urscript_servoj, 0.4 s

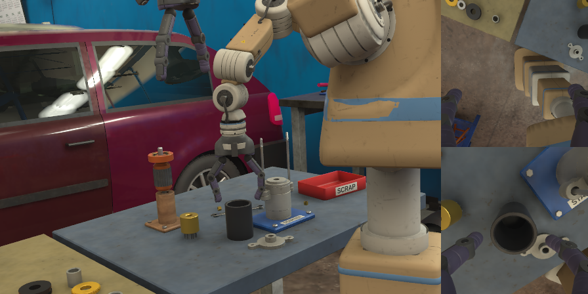R joints 102 -1 -125 91 -55 11 -23, 373 -91 103, 0 0 -100, -91 -41 0, 77, tips 0 -47 146, 0 46 147. L joints 159 28 -122 115 -71 54 -101, 301 241 426, 0 0 -100, 0 -100 0, 126, tips 0 75 146, 0 -74 147. Torso joints 563. Base. Camera -155 1044 470, 44 -88 -19, -90 -43 -7
servoj([1.7768, -0.0107, -2.1871, 1.5835, -0.9519, 0.1873, -0.4030]) # right
rq_move(99) # right
set_thumb([0.000, -0.047, 0.146]) # right
set_index([0.000, 0.046, 0.147]) # right
servoj([2.7706, 0.4974, -2.1357, 2.0129, -1.2386, 0.9460, -1.7682]) # left
rq_move(0) # left
set_thumb([0.000, 0.075, 0.146]) # left
set_index([0.000, -0.074, 0.147]) # left
set_torso([0.563])
set_base([0.000, 0.000, 0.0000])

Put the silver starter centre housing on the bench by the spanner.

servoj([1.8400, 0.0226, -2.1437, 1.6434, -0.9910, 0.2194, -0.3591]) # right
rq_move(96) # right
set_thumb([0.000, -0.048, 0.146]) # right
set_index([0.000, 0.047, 0.147]) # right
servoj([2.7710, 0.4977, -2.1352, 2.0136, -1.2386, 0.9462, -1.7674]) # left
set_base([0.000, 0.000, -0.0004])
